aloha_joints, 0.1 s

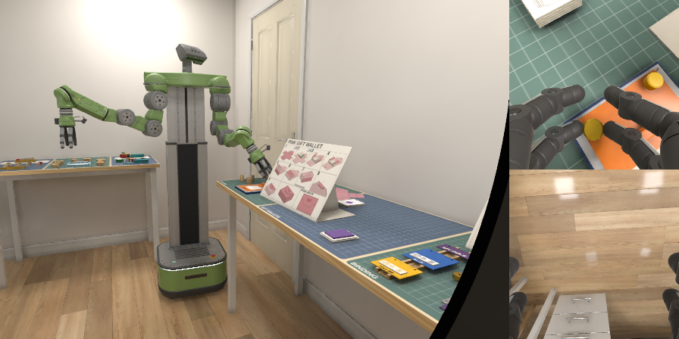R joints 67 11 90 17 108 162 37, 269 -640 212, 0 0 -100, 100 6 0, 126, tips 18 -74 147, 18 74 147, -18 74 147, -18 -74 147. L joints 3 -12 73 42 120 100 -65, 586 344 63, 28 50 -82, 87 -49 0, 16, tips 18 16 147, 18 -16 147, -18 -17 147, -18 16 146. Torso joints 686. Base. Camera 2101 -257 376, -93 32 -17, 32 95 1
[0.052, -0.208, 1.271, 0.731, 2.095, 1.752, -1.130, 0.13, 0.018, 0.016, 0.147, 0.018, -0.016, 0.147, -0.018, -0.017, 0.147, -0.018, 0.016, 0.146, 1.169, 0.201, 1.563, 0.290, 1.884, 2.823, 0.650, 1.00, 0.018, -0.074, 0.147, 0.018, 0.074, 0.147, -0.018, 0.074, 0.147, -0.018, -0.074, 0.147, 0.686, 0.000, 0.000, 0.000]

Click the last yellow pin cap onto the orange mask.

[0.062, -0.201, 1.252, 0.729, 2.106, 1.729, -1.121, 0.13, 0.018, 0.016, 0.147, 0.018, -0.016, 0.147, -0.018, -0.015, 0.146, -0.018, 0.015, 0.146, 1.170, 0.201, 1.562, 0.290, 1.884, 2.823, 0.649, 1.00, 0.018, -0.074, 0.147, 0.018, 0.074, 0.147, -0.018, 0.074, 0.147, -0.018, -0.074, 0.147, 0.686, 0.000, 0.000, 0.000]
